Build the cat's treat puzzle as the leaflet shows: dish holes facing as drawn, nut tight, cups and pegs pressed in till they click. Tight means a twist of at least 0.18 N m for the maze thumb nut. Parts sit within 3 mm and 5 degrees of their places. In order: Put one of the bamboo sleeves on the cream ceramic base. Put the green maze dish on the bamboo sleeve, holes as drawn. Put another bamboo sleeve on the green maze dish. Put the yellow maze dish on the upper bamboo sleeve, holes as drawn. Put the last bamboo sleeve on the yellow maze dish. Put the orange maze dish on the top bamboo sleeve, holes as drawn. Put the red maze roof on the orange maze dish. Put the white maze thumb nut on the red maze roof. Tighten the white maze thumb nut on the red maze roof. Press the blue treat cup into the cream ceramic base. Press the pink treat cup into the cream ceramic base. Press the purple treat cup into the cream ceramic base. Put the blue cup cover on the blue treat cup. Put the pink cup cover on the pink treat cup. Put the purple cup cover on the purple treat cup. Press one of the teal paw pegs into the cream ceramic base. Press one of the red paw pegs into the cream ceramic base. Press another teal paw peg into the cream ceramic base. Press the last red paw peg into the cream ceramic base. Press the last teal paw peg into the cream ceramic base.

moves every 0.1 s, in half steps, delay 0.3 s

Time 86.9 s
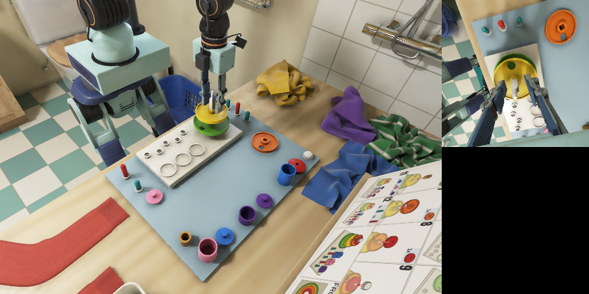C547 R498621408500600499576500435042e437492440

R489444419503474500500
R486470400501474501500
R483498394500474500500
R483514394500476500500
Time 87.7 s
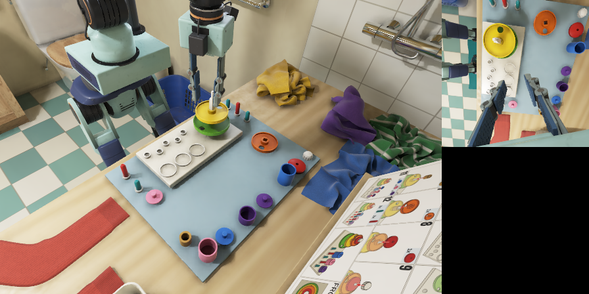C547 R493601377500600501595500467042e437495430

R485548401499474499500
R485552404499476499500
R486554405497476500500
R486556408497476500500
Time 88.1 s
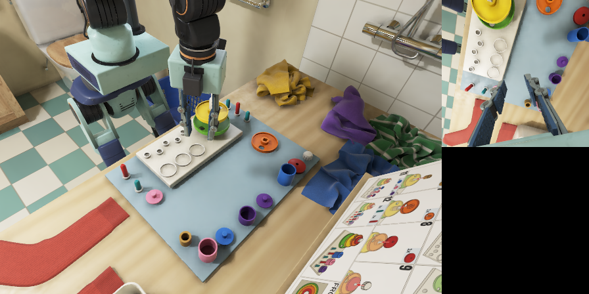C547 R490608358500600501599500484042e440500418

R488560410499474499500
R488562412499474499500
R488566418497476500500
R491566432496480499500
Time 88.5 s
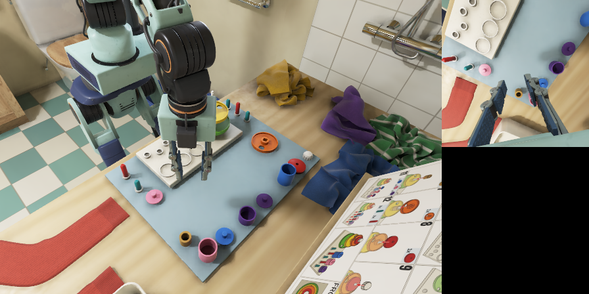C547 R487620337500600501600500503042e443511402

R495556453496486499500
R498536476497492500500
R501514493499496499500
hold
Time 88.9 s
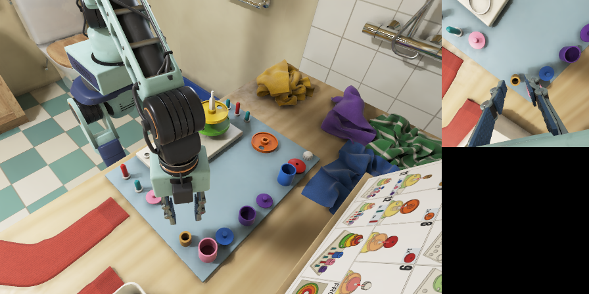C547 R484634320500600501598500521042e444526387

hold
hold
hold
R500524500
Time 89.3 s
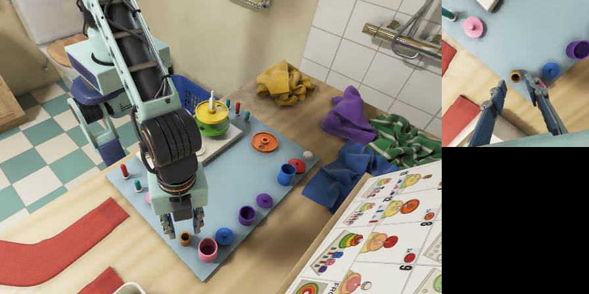C547 R484638316500600500597500525042e444530384

R499548499
R500554500
R500540500
R499522501
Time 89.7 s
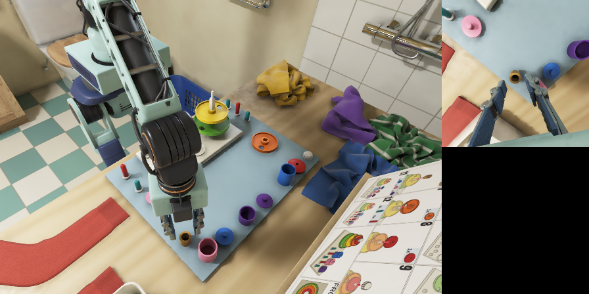C547 R484642316500600500597500524042e445530384

R500508500
hold
R500500500
R500500500500500500460
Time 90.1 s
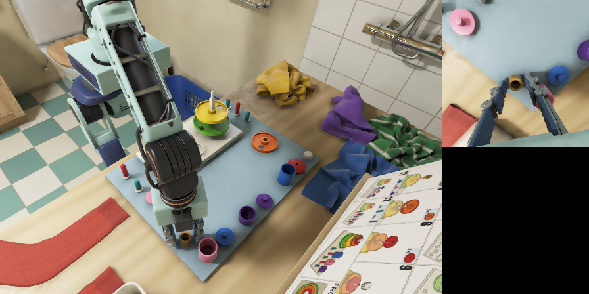C547 R484649316500600500597500525042e446535382

R500500500500500500460
R500500500500500500460
hold
hold
hold
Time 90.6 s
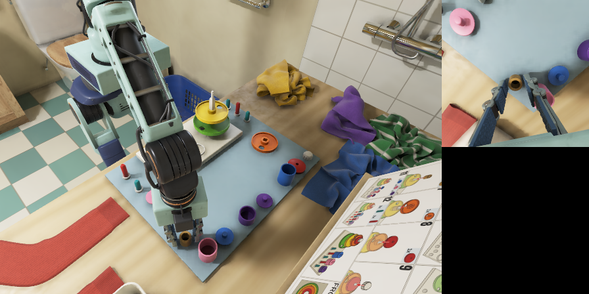C547 R484649316500600500597500525027e446535382

hold
hold
R500478506e492486506
R503454514e490468516
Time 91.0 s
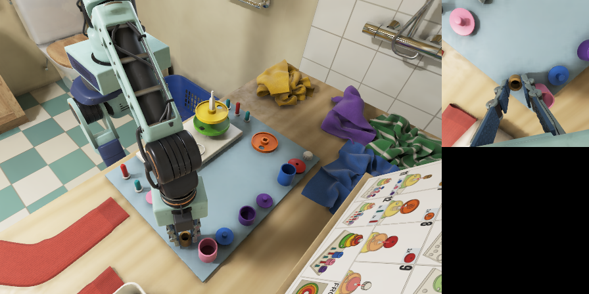C547 R484649316500600500597500525026e446535382

R506434540e492446534
R511430566e492430551
R512432585e492426562
R514438592e494432564
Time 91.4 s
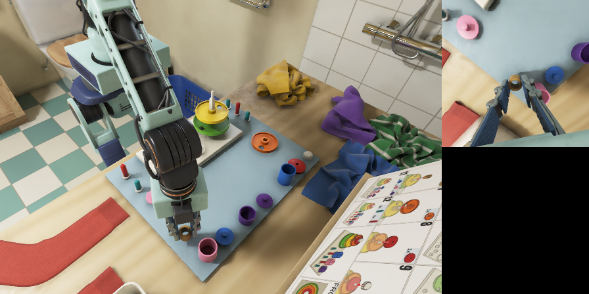C547 R484643318501600500597499524026e444531383

R515446596e494438567
R515450596e492444565
R517452600
R515454602
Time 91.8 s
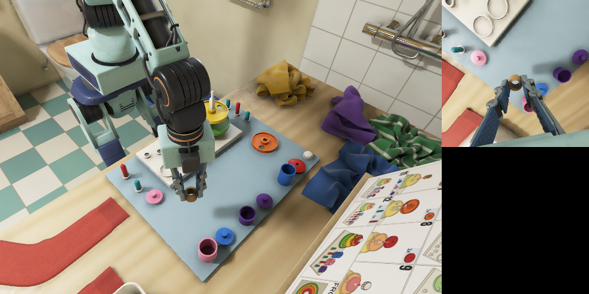C547 R487627340501600499597499524026e442512400

R515458602503500503500
R515460602
R515462602
R515462602
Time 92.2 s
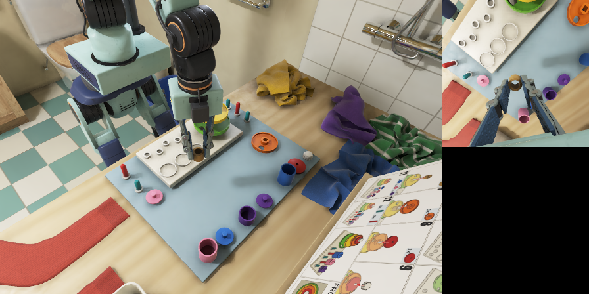C547 R490618359501600499597499524026e440503412

R515464605
R517466606
R517470606
R515474602
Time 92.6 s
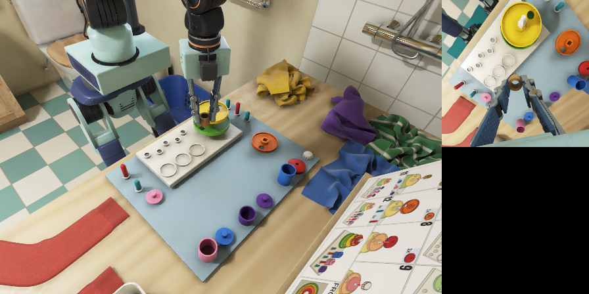C547 R494609384500600499597500525026e435494432

R512488579
R509502554
R506508525
hold
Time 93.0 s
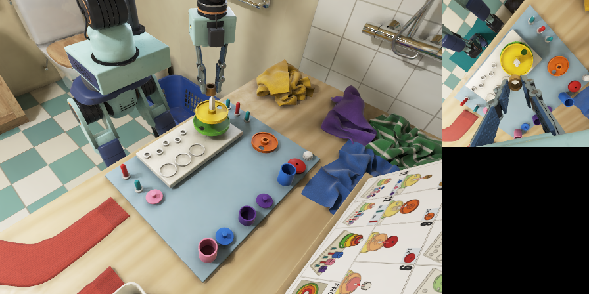C547 R497604403500600499597500524026e432491442

R500500500
hold
R500502500
R500514500
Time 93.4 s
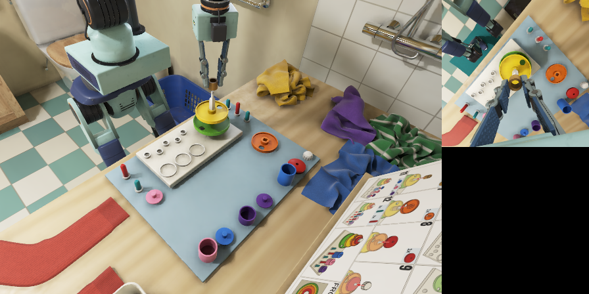C547 R498605408500600500597500525026e431491444

R500528500
R500536500
R500536500
R500532500
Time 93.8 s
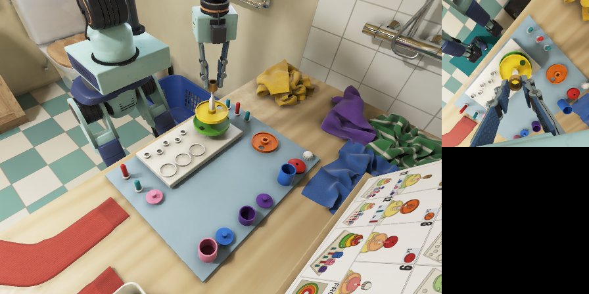C547 R498607408500600500597500524026e431491444

R500530500
R500536500
R500542500
R500540500
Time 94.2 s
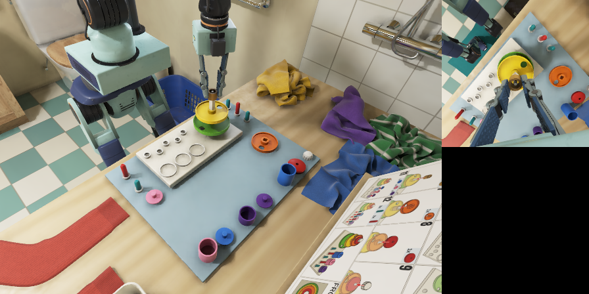C547 R498614408500600500597500524026e435492440

R500532500
R499516499
hold
hold
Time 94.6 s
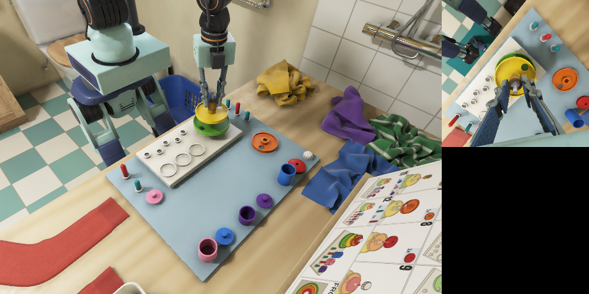C547 R498623408500600500597500525026e439494436

R500502500500500500514
hold
hold
hold
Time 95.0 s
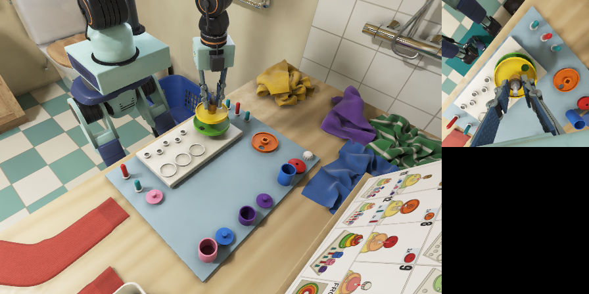C547 R498624408500600500597500525026e439494435

hold
hold
R500496500
R500480500500498500500
R500458500500494500500
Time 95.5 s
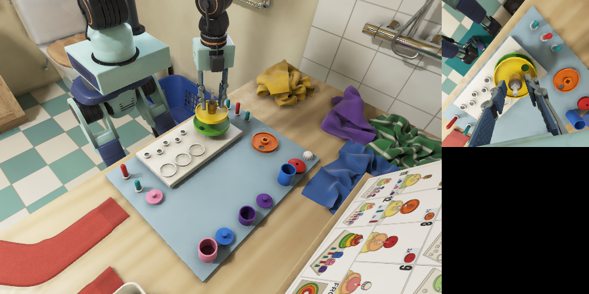C547 R498624408500600500597500525041e439494435

R504432496500482500500
R513414487500472500500
R531432466500466500500
R552462444500464500500
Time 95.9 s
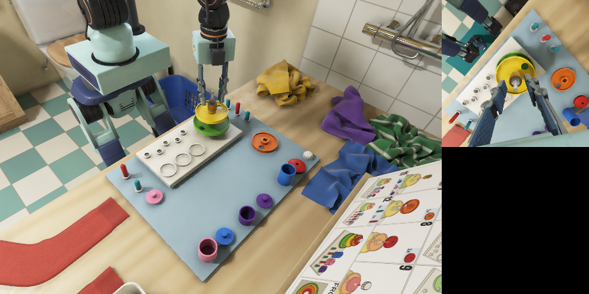C547 R498618408500600500596500528041e437493437

R569506438501464501500
R576540445501466501500e561540415
R579562465500466500500
R578570481499466499500
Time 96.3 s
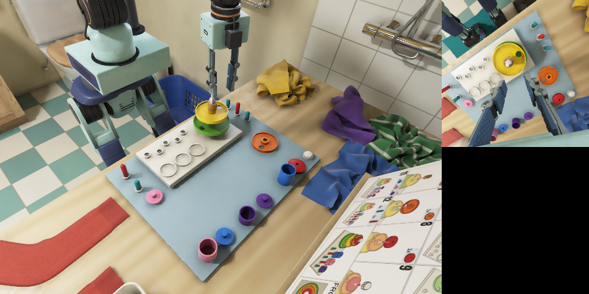C547 R506606399501600500586500551041e436493437

R578576498497464497500
R574580508497464497500
R572582518500464497500
R567578523500468497500
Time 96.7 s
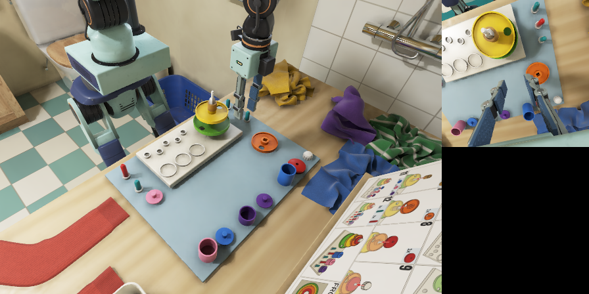C547 R522619393499600501570500571041e451503421

R551566522499474499500
R534550517499482499500
R517528508500490497500
R506510503
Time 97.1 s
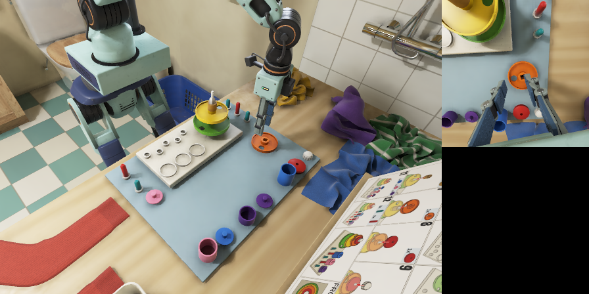C547 R537635396499600501550500586041e465515413

hold
hold
R500522500
R500544500
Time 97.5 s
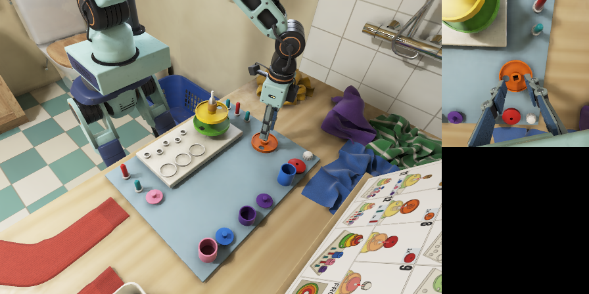C547 R540640398500600500545500589041e470520412

R501550501500502500500
R501538499
R500520500
R500506500
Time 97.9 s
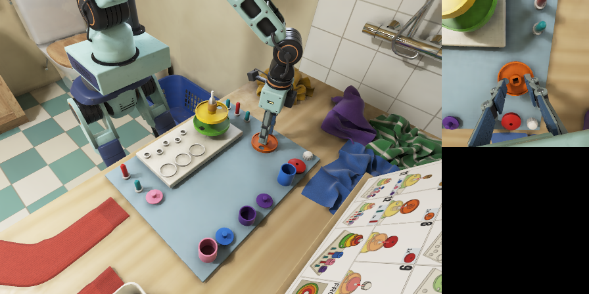C547 R540646398500600501545500589041e472522411

hold
hold
R500500500500500500460
hold
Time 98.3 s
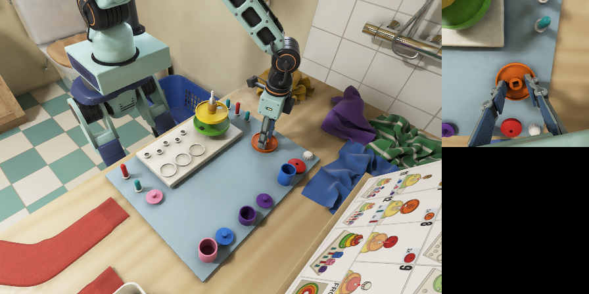C547 R540650398500600500545500589041e474524410

hold
hold
hold
hold
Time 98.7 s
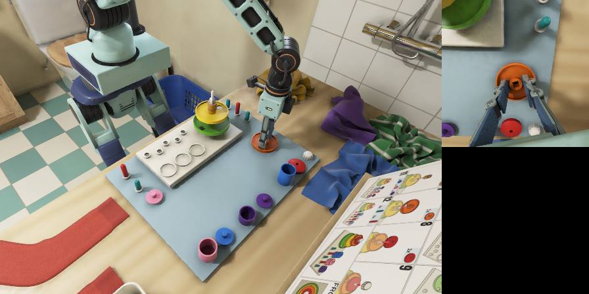C547 R540650398500600500545500589026e474524410

hold
hold
R500478500500510500500
R499454501500524500500
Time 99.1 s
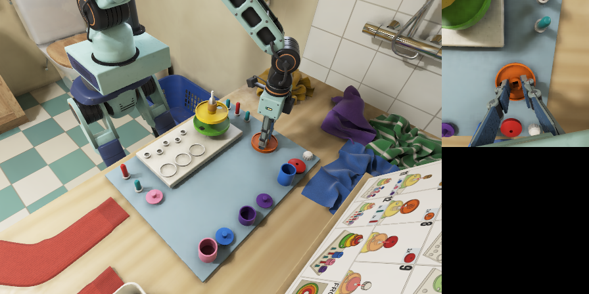C547 R540650398500600500545500589025e474524410

R493432501499540501500
R486424503499556501500e472454529
R477420506500564500500
R469422509501564501500
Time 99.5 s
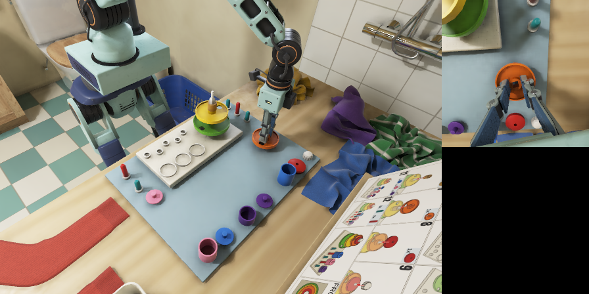C547 R540644398500600500556500583025e472521412

R463428509501562501500
R456430510501564501500
R451436513500562503500
R446440515500562503500
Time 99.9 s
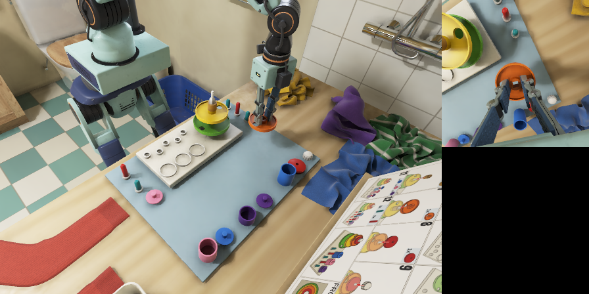C547 R534627399501600500588500548025e465511419

R441444515501562501500
R438448515501562501500
R434454516500564503500
R431462516500562503500
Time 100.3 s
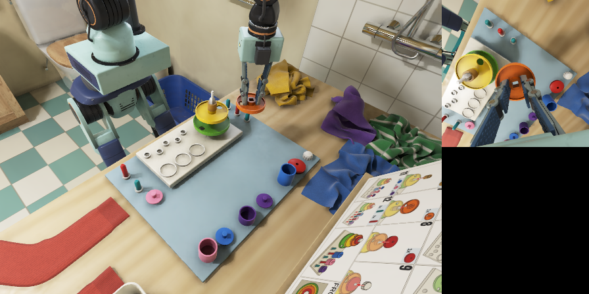C547 R523613402501600500600499502025e454500429

R425472519501564501500
R425484519501562501500
R442506513500548503500
R465524507500530503500
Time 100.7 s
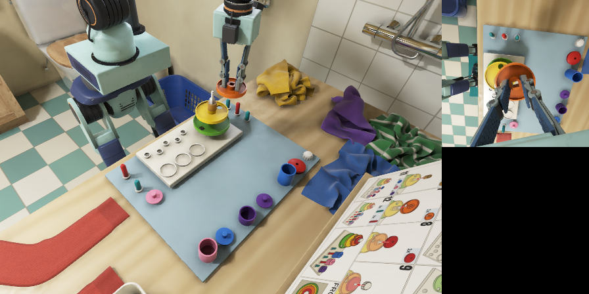C547 R508604405501600500590499457025e441493440

R486522503
R497508500500504500500
hold
hold
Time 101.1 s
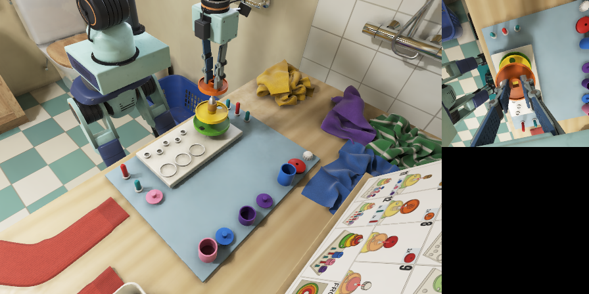C547 R498606408500600500572500431025e432491446

R500514500500496500500
R500528500500494500500
R503534500
R500536500
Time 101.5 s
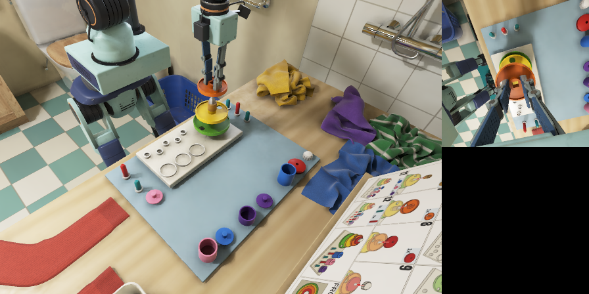C547 R498606408500600500572500430025e432491446

R500532500
R500528500
R500524500
R500522500
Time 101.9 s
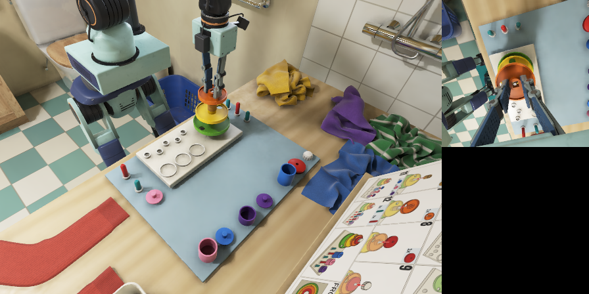C547 R498614408500600500573500432025e436492443

R500514500
hold
hold
R500502500500500500515
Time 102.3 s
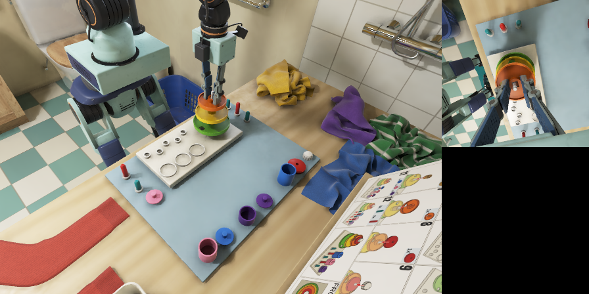C547 R498619408500600500573500432025e439492441

hold
hold
hold
hold
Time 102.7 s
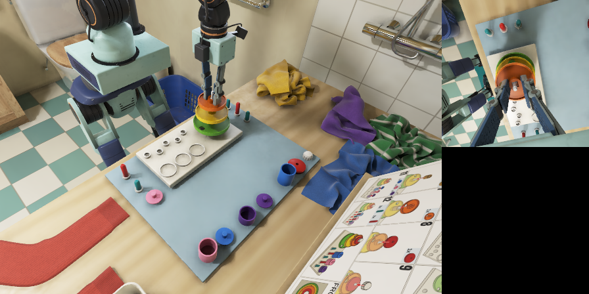C547 R498619408500600500573499432029e439492441

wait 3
R500494500
R500480500
R501476499
R500486500
hold
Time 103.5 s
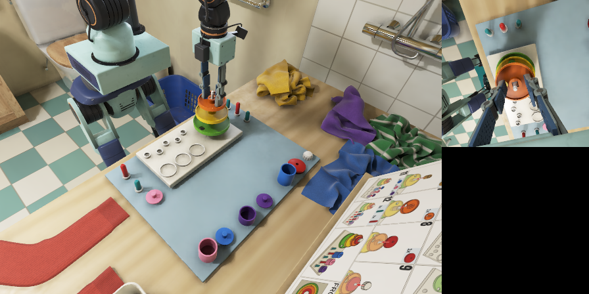C547 R498619408500600500573500432040e438492441

hold
R504480499501494501528
R514460491500488500500
R542458477500480500500
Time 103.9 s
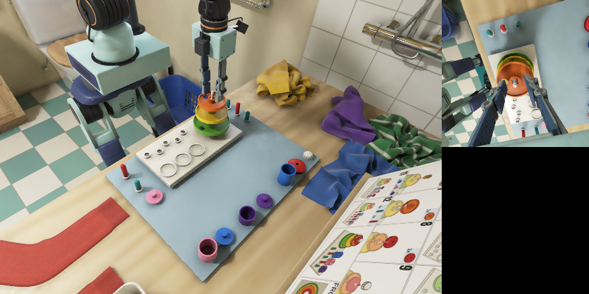C547 R498615408501600500573499432040e437492442

R566472464500474500500
R583496455500472500500
R587512454500472500500
R587526454500472500500
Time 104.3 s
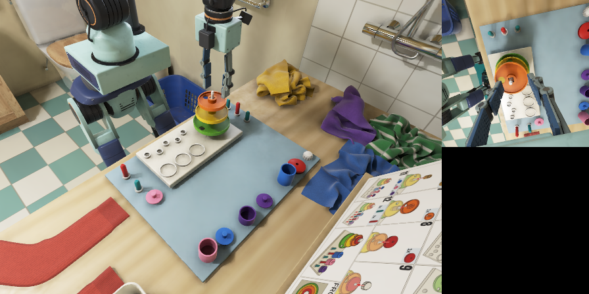C547 R502609406500600500579499439061e437492442

R583534455499472499500e566548441
R584542457500470497500e564554443
R582544457500472497500e565558448
R582548457499470499500
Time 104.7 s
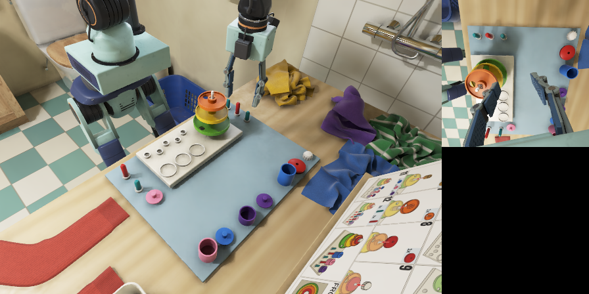C547 R520610396499600500590501457068e452499431

R580552458497470497500
R577554458499472496500
R575556461500472497500
R572562461500470497500
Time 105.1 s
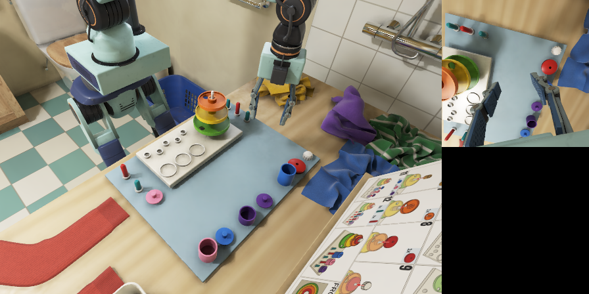C547 R540621386499600500598501481068e470516417

R566566467497472497500
R548558474497480497500
R528546486500486497500
R513526493
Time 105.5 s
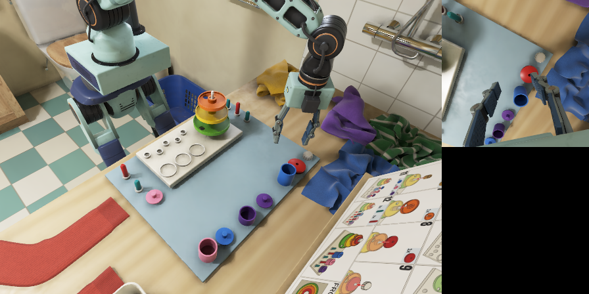C547 R554631378499600501600501499068e480531411

hold
hold
R500500500499500499500
hold
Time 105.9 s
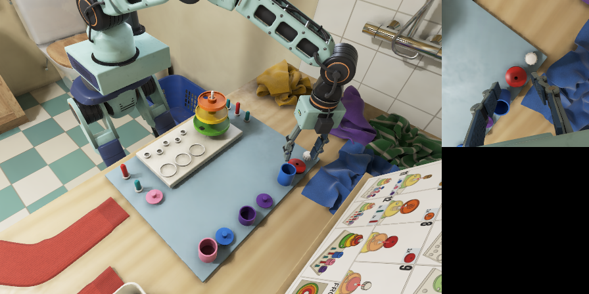C547 R561641374499600501599501511068e486543408

hold
R500522500
R500544500
R500552500
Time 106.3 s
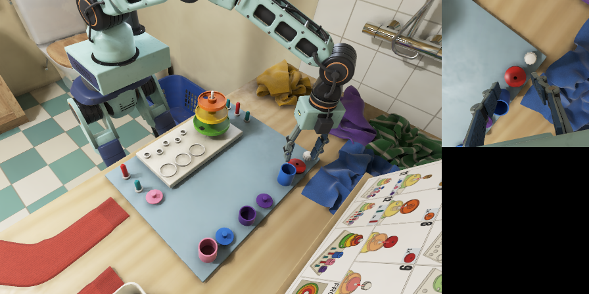C547 R561641374500600500599500511068e486542408

R501538499
R499520499
R500506500
hold
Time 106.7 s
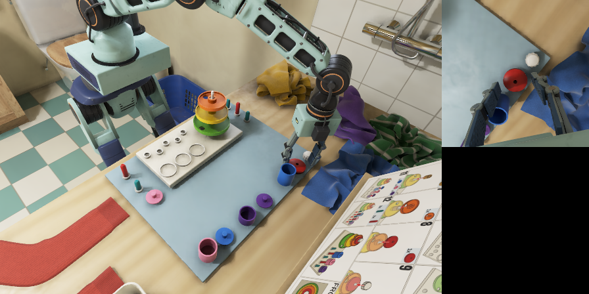C547 R561650374500600500599500511068e488547408

R500500500
R500500500500500500460
R500500500500500500460
R500500500500500500460
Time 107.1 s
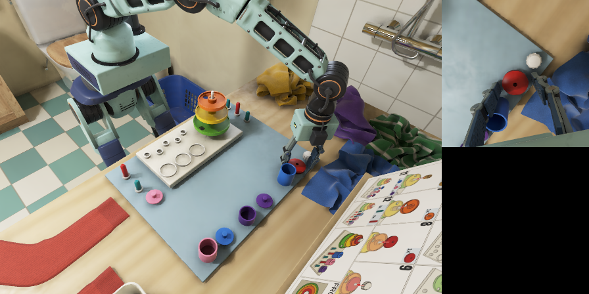C547 R561651374500600500599500511068e488547407

R500500500500500500460
R500500500500500500490
R500500500500500500490
R500500500500500500490
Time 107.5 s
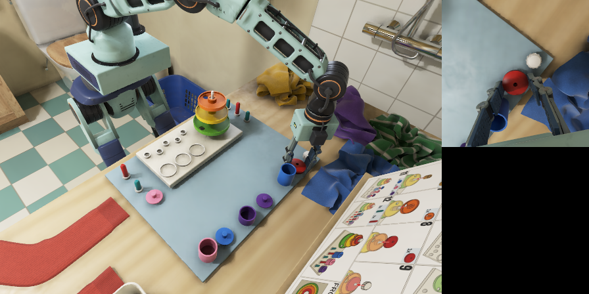C547 R561651374500600500599500511052e488547407

hold
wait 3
R496478501500494500500
R490456504500488500500
R476434513500478500500
